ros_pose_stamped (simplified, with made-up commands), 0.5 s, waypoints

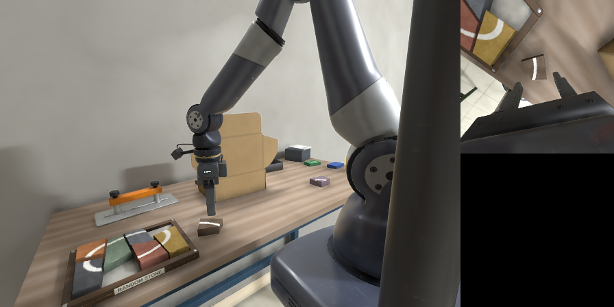R 351 216 76, 0 0 -100, 93 -37 0, 65. Base. Camera -143 374 322, 89 -40 -21, -41 -91 -5
pose: {position: {x: 0.3515, y: 0.2161, z: 0.0761}, orientation: {x: 0.826, y: 0.563, z: 0.000, w: 0.003}}
gripper: {position: 0.0653}
base: {forward: 0.0000, left: 0.0000, turn_left: 0.000}

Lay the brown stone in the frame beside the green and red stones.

pose: {position: {x: 0.3518, y: 0.2161, z: 0.0279}, orientation: {x: 0.826, y: 0.563, z: 0.002, w: 0.000}}
